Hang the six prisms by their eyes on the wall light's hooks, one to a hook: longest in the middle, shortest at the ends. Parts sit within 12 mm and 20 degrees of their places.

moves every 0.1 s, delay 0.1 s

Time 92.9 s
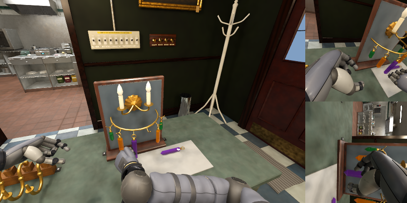C527 R488615338527576559417488554021t515522625i515572626m506544574r490541565l478539559e573609300 L426587325574564520526500403021t515478625i515428625m506456574r490460566l479461560e390621243

R556521525477514521500
R554521532478515522500l501500500
R551519539478515523500
R547516544478516523500
R540512549480516523500
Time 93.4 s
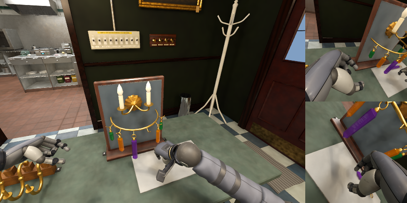C527 R516627354499599515442487580021t515522625i515572626m506544574r490540566l479539560e596610288 L426587325574564520526500403021t515478625i515428625m506456574r490460566l479461560e390621243

R532508551481515523500
R523505547484514521500
R516502540487512517500
R511501530491509513500
R507500520494506509500
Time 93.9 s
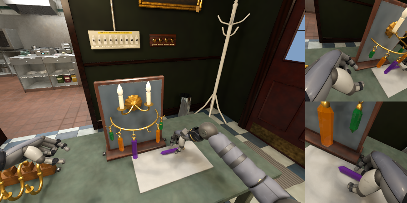C527 R529630378461591489468498595021t515522625i515572626m506544574r490540566l479539560e592608292 L426587325574564520526500403021t515478625i515428625m506456574r490460566l479461560e390621243

R503501511497503505500
hold
hold
hold
hold
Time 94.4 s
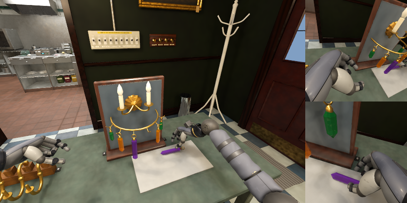C527 R530630382455588487472500596021t515522625i515572626m506544574r490540566l479539560e591608294 L426587325574564520526500403021t515478625i515428625m506456574r490460566l479461560e390621243

R500500500
R500502500
R499510500
R498519501
R499522501
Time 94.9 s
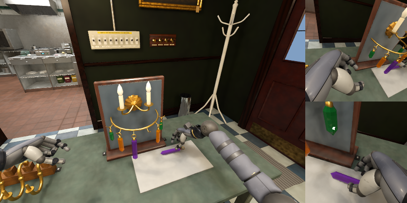C527 R530633382455588487472500596021t515522625i515572626m506544574r490540566l479539560e590608294 L426587326574564520526500403021t515478625i515428625m506456574r490460566l479461560e390621243

R500520500
R501515499
R500510500
R500506500
R500504500
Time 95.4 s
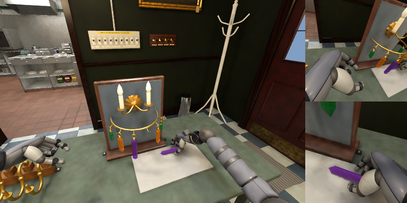C527 R530642382455588487472500596021t515522625i515572626m506544574r490540566l479539560e589611292 L426587325574564520526500403021t515478625i515428625m506456574r490460566l479461560e390621243

hold
hold
Rt499501500i500497500
R500501500t499505500i500493500
R500500500
Rt499506500i500493500
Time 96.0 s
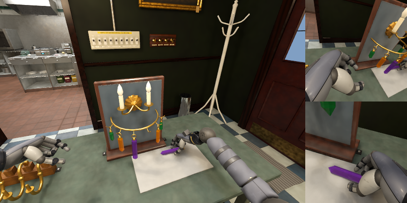C527 R530642382455588487472500596016t516524625i515567626m506544574r490540566l479539560e589611292 L426587326574564520526500403021t515478625i515428625m506456574r490460566l479461560e390621243

Rt500506500i501493500
Ri501493500
Rt499506499
Ri500494498
Rt500511497i501489496m500500498r500500498l500501498
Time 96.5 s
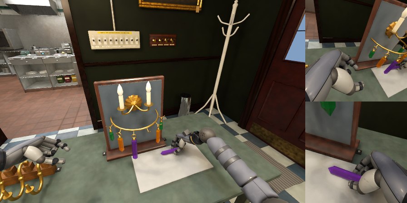C527 R530642382455588487472500596010t516528625i516562627m506544574r490540566l479539560e589611292 L426587325574564520526500403021t515478625i515428625m506456574r490460566l479461560e390621243

Rt501512496i502487495m500500497r500500497l501500497
Rt500508498i501492498m500500497l501500497
R499498500m500500497r500500497l501500497
R499489500m500500497r500500497
R500478499m500500497l500500498
